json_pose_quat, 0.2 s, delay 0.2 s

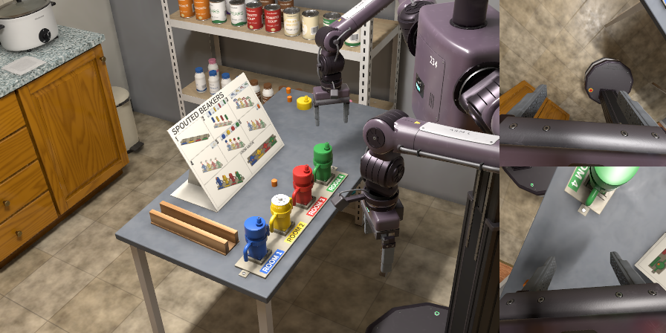R 257 -453 152, 0 0 -100, 100 -4 0, 84. L 341 310 299, 0 0 -100, 0 -100 0, 110. Base. Camera 656 1202 1183, -6 -81 -58, -99 12 -8
{"right": {"position": [0.257, -0.453, 0.152], "rotation": [0.002, -0.721, -0.693, 0.000], "gripper": 0.084}, "left": {"position": [0.341, 0.310, 0.299], "rotation": [0.000, 1.000, 0.000, -0.001], "gripper": 0.110}, "base": [0.000, 0.000, 0.000]}

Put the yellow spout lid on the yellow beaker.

{"right": {"position": [0.208, -0.528, 0.129], "rotation": [0.003, -0.475, -0.880, 0.000]}}
